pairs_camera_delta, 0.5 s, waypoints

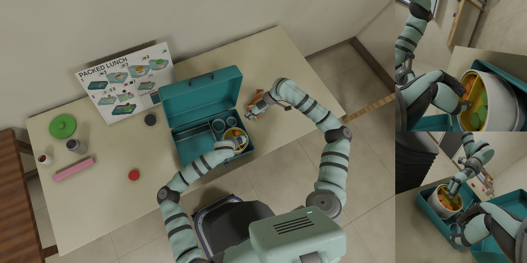R 265 -74 1001, -5 32 95, -90 40 -18, 24, tips 13 21 105, 17 57 106, 3 58 105. L 186 37 1004, -8 -9 99, -94 33 -4, 17, tips 13 -24 104, 17 -54 105, 4 -54 105. Base. Camera 1823, 5 -32 -95

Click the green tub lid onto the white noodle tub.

R: position x=+0 y=+0 z=+1 rotation rx=+0.1 ry=+0.2 rz=+0.3 grip=+1 thumb thumb_x=+0 thumb_y=+0 thumb_z=+0 index index_x=+0 index_y=+0 index_z=+0 middle middle_x=+0 middle_y=+0 middle_z=+0 | L: position x=+2 y=-10 z=-29 rotation rx=+0.1 ry=+0.0 rz=+0.0 grip=+4 thumb thumb_x=+0 thumb_y=+1 thumb_z=+1 index index_x=+1 index_y=-2 index_z=+0 middle middle_x=+0 middle_y=-1 middle_z=+0 | base forward=+0 left=+0 turn_left=+0.0
